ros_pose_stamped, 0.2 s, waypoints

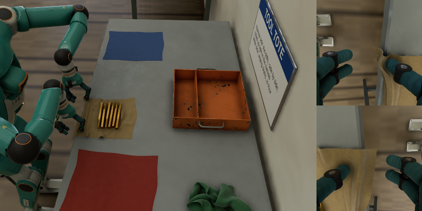R 372 -91 12, 13 -1 -99, -99 0 -13, 49, tips 0 -36 145, 12 31 147, -12 30 146. L 360 100 13, 12 -1 -99, 99 -1 12, 46, tips 0 32 145, 12 -31 146, -12 -31 146. Base. Camera 766 -928 1022, -3 70 -71, 100 4 0
right_pose: {position: {x: 0.3717, y: -0.0907, z: 0.0117}, orientation: {x: -0.704, y: 0.707, z: -0.047, w: 0.042}}
right_gripper: {position: 0.0491}
right_thumb: {thumb_x: 0.0000, thumb_y: -0.0356, thumb_z: 0.1453}
right_index: {index_x: 0.0115, index_y: 0.0310, index_z: 0.1465}
right_middle: {middle_x: -0.0115, middle_y: 0.0303, middle_z: 0.1465}
left_pose: {position: {x: 0.3598, y: 0.1005, z: 0.0129}, orientation: {x: 0.709, y: 0.703, z: 0.042, w: 0.046}}
left_gripper: {position: 0.0456}
left_thumb: {thumb_x: 0.0000, thumb_y: 0.0319, thumb_z: 0.1452}
left_index: {index_x: 0.0115, index_y: -0.0306, index_z: 0.1463}
left_middle: {middle_x: -0.0115, middle_y: -0.0310, middle_z: 0.1462}
base: {forward: 0.0000, left: 0.0000, turn_left: 0.000}

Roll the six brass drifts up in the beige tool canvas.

right_pose: {position: {x: 0.3714, y: -0.0907, z: 0.0088}, orientation: {x: -0.702, y: 0.706, z: -0.067, w: 0.065}}
right_gripper: {position: 0.0469}
right_thumb: {thumb_x: 0.0000, thumb_y: -0.0334, thumb_z: 0.1453}
right_index: {index_x: 0.0115, index_y: 0.0313, index_z: 0.1465}
right_middle: {middle_x: -0.0115, middle_y: 0.0305, middle_z: 0.1464}
left_pose: {position: {x: 0.3604, y: 0.1004, z: 0.0089}, orientation: {x: 0.707, y: 0.701, z: 0.062, w: 0.070}}
left_gripper: {position: 0.0460}
left_thumb: {thumb_x: 0.0000, thumb_y: 0.0321, thumb_z: 0.1451}
left_index: {index_x: 0.0115, index_y: -0.0309, index_z: 0.1462}
left_middle: {middle_x: -0.0115, middle_y: -0.0314, middle_z: 0.1462}
base: {forward: 0.0001, left: 0.0000, turn_left: 0.000}
